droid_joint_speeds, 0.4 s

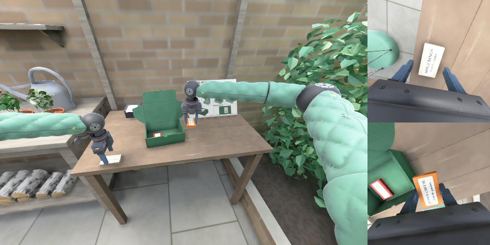R joints 94 41 -97 101 -88 86 -113, 793 -155 933, 0 -1 -100, -12 -99 1, 52. L joints 110 58 -126 119 -90 70 -30, 661 312 854, 0 2 -100, 100 2 0, 76. Torso joints 606. Base. Head -9 34. Camera 150 -12 1383, 81 -12 -57, -15 -99 0

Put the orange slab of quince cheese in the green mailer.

[-0.03, -0.42, 0.03, -0.26, 0.01, -0.02, -0.28, 0.55, 0.00, 0.00, 0.00, 0.00, -0.01, 0.00, 0.01, 0.31, 0.006, 0.000, 0.000, 0.000, 0.00, 0.00]
